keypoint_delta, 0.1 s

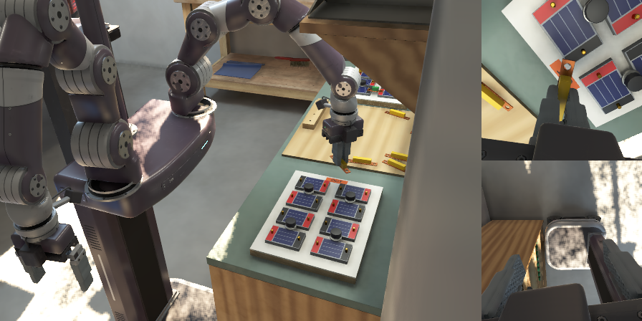R -382 623 571, 1 100 1, -97 0 24, 94. L 224 683 1001, 0 100 1, -94 0 -33, 11. Base. Camera 782, -4 56 83, 100 7 0

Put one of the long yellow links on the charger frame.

R500500500500500500500500500 L522502444509500507492500486 B500500500
